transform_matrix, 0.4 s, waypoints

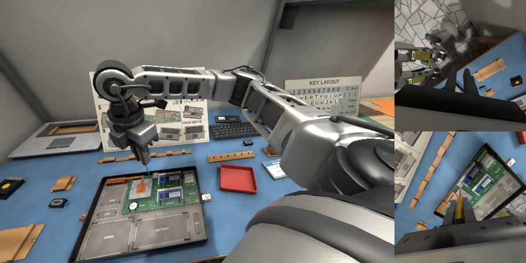R 400 -101 122, 0 0 -100, -94 -35 0, 16. L 289 289 196, 0 0 -100, 99 16 0, 16. Base. Head -39 39. Camera 107 -54 423, 60 -49 -63, -63 -78 0
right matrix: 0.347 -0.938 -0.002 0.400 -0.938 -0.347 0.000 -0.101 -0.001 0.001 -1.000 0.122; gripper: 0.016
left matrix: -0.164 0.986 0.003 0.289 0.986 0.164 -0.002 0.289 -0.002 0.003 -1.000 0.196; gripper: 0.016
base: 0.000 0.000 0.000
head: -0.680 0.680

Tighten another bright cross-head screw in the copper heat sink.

right matrix: 0.935 -0.354 0.000 0.400 -0.354 -0.935 0.000 -0.101 0.000 0.000 -1.000 0.124; gripper: 0.000
head: -0.677 0.680
